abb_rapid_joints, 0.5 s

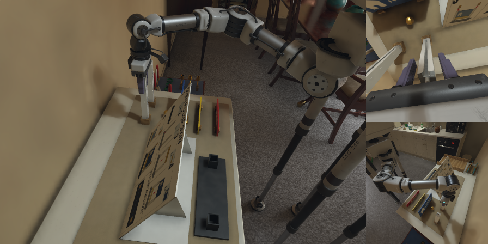R joints 42 103 -93 74 -76 91 -147, 847 -45 197, 0 0 -100, 1 100 0, 50. Torso joints 647. Base. Camera 654 683 698, 3 -74 -67, -99 -9 5
MoveAbsJ [42.0,103.3,-93.1,74.5,-76.3,90.5,-147.2], vmax, fine, tool0;
g_MoveTo 49.6;
Set_torso [647.3];
Set_base [0.0,0.0,0.0];

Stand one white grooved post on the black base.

g_MoveTo 0.3;
Set_base [-0.2,-0.1,0.0];
